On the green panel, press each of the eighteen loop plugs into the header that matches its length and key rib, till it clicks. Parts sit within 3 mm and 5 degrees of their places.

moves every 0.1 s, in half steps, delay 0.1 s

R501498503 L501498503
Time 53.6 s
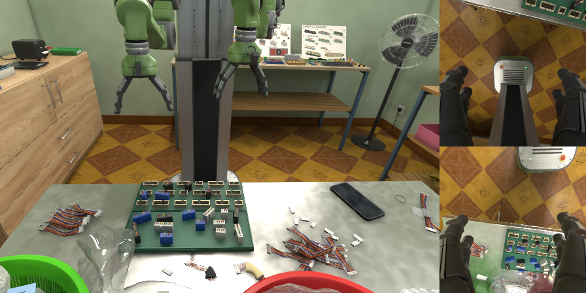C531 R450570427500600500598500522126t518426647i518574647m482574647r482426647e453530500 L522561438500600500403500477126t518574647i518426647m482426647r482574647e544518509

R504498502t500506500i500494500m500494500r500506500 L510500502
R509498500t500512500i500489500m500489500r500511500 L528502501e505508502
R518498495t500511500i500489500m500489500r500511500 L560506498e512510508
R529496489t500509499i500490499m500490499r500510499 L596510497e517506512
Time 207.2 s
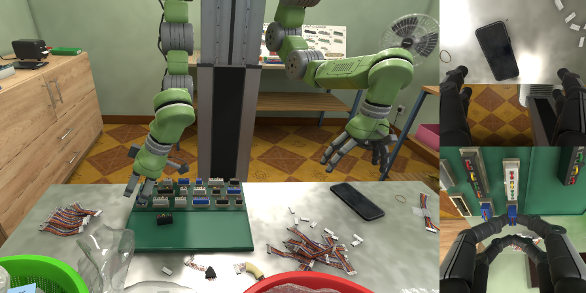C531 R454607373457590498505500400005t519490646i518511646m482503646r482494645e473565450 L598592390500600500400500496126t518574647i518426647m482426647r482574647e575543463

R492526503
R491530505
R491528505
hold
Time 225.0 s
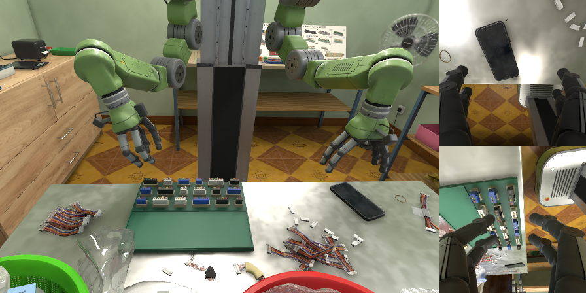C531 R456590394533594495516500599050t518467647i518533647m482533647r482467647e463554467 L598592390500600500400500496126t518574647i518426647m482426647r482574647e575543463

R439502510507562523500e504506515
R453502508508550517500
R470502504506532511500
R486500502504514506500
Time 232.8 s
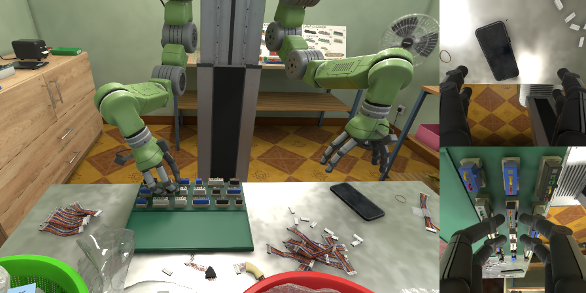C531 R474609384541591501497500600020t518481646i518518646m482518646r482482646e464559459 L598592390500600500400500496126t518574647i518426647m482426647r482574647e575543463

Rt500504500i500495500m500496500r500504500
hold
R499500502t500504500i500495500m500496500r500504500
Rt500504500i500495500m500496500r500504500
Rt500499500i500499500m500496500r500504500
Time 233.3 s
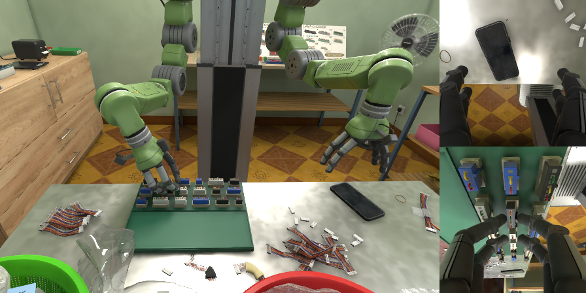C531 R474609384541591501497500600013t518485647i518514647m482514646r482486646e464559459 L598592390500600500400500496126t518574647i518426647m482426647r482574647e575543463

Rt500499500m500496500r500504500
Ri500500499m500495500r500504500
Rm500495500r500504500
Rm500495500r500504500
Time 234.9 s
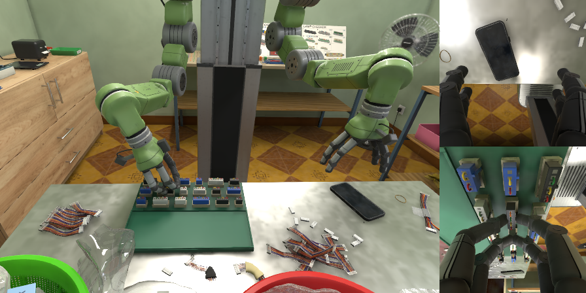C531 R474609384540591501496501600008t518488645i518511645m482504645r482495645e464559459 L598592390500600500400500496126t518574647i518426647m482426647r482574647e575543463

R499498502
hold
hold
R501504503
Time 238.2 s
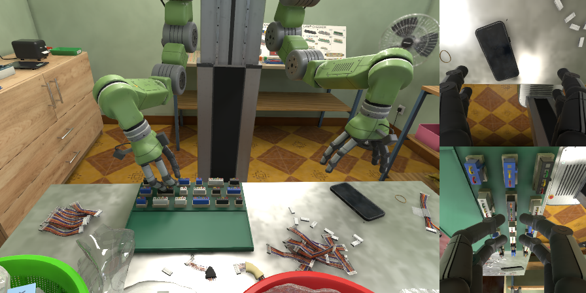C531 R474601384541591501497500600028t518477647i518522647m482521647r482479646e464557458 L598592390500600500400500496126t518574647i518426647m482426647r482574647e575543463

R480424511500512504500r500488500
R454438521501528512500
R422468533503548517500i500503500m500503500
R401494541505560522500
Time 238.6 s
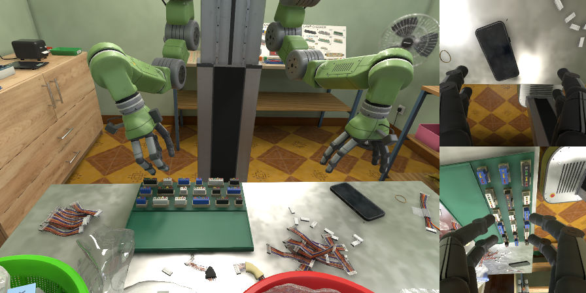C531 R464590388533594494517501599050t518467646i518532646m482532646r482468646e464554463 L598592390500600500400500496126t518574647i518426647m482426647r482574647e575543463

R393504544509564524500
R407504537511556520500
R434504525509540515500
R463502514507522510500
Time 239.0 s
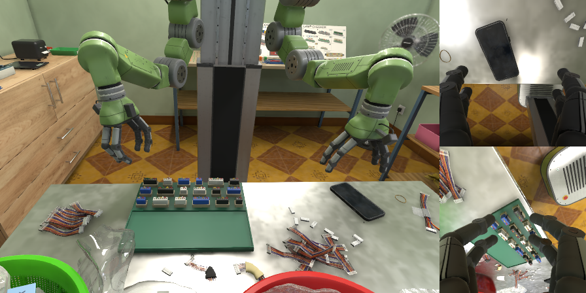C531 R445590395517598489553500585050t518467646i518533646m482533646r482467646e463555468 L598592390500600500400500496126t518574647i518426647m482426647r482574647e575543463

R484502506
R497500503501502503500
hold
hold
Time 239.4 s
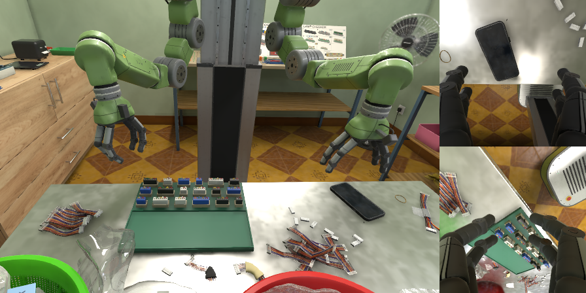C531 R443590396514598490556500583050t518467646i518533646m482533646r482467646e463555468 L598592390500600500400500496126t518574647i518426647m482426647r482574647e575543463

hold
hold
hold
hold
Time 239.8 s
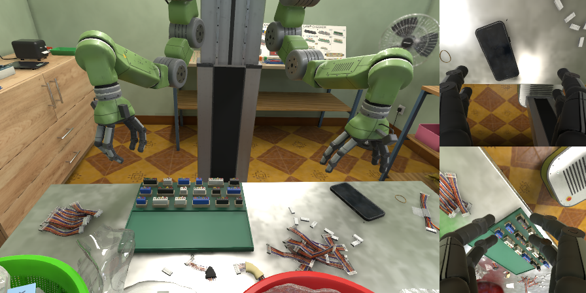C531 R443591396514599490556500583050t518467646i518533646m482533646r482467646e463555468 L598592390500600500400500496126t518574647i518426647m482426647r482574647e575543463

hold
hold
hold
hold
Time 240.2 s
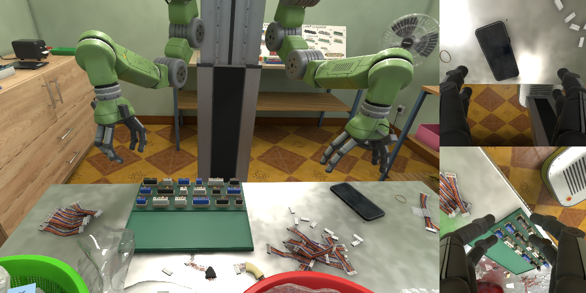C531 R443590396514599490556500583050t518467646i518533646m482533646r482467646e463555468 L598592390500600500400500496126t518574647i518426647m482426647r482574647e575543463

done
